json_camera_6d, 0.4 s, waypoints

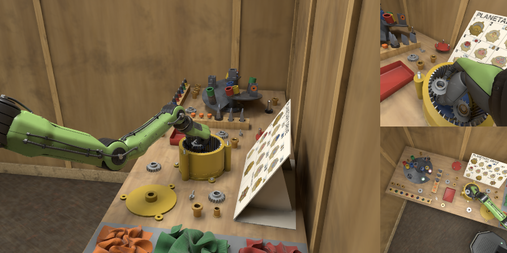R 33 69 1445, -4 68 74, 99 -9 14, 30, tips 15 16 124, 16 77 125, 6 45 62, -10 43 56. Base. Camera 782, -2 -90 -44
{"arm": {"position": [0.033, 0.069, 1.445], "rotation": [-0.159, -0.731, 0.664, 0.986, -0.089, 0.139], "gripper": 0.030, "thumb": [0.015, 0.016, 0.124], "index": [0.016, 0.077, 0.125], "middle": [0.006, 0.045, 0.062], "ring": [-0.010, 0.043, 0.056]}, "base": [0.000, 0.000, 0.000]}

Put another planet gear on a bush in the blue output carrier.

{"arm": {"position": [0.033, 0.072, 1.446], "rotation": [-0.157, -0.733, 0.661, 0.987, -0.088, 0.137], "gripper": 0.015, "thumb": [0.019, 0.042, 0.118], "index": [0.018, 0.052, 0.119], "middle": [0.006, 0.045, 0.062], "ring": [-0.010, 0.043, 0.056]}, "base": [0.000, 0.000, 0.000]}
